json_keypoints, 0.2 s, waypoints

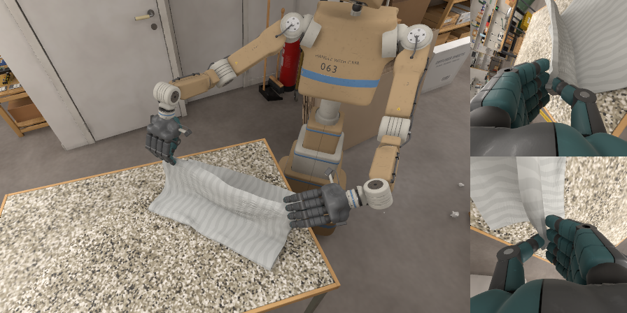R 650 -593 229, 30 -8 -95, 94 -17 31, 0, tips 0 -20 180, 43 4 184, 14 4 184, -14 4 184, -43 4 184. L 728 -43 220, 26 -86 -44, -65 18 -74, 0, tips 0 15 181, 43 -8 184, 14 -8 184, -14 -8 184, -43 -8 184. Camera 1260 -39 1049, -63 -25 -74, -35 94 -3
{"right": {"points": [614.3, -582.8, 343.6, 640.6, -590.8, 226.4, 659.3, -594.2, 232.5], "thumb": [0.0, -20.5, 180.1], "index": [42.7, 4.3, 183.6], "middle": [14.2, 4.3, 183.6], "ring": [-14.2, 4.3, 183.6], "little": [-42.7, 4.2, 183.6]}, "left": {"points": [696.7, 60.5, 272.4, 721.6, -40.7, 212.2, 734.6, -44.3, 226.9], "thumb": [0.0, 14.8, 180.9], "index": [42.7, -8.4, 183.8], "middle": [14.2, -8.4, 183.8], "ring": [-14.2, -8.4, 183.8], "little": [-42.7, -8.4, 183.8]}}

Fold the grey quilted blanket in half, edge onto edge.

{"right": {"points": [598.5, -578.6, 314.8, 611.5, -583.1, 195.1, 630.8, -586.5, 199.0], "thumb": [0.0, -11.4, 177.0], "index": [42.7, 0.3, 181.9], "middle": [14.2, 0.4, 181.9], "ring": [-14.2, 0.4, 181.9], "little": [-42.7, 0.3, 181.9]}, "left": {"points": [675.3, 68.9, 242.9, 692.4, -31.6, 178.8, 703.8, -37.4, 194.1], "thumb": [0.0, 3.3, 176.0], "index": [42.7, -3.1, 181.5], "middle": [14.2, -3.1, 181.5], "ring": [-14.2, -3.1, 181.5], "little": [-42.7, -3.1, 181.5]}}
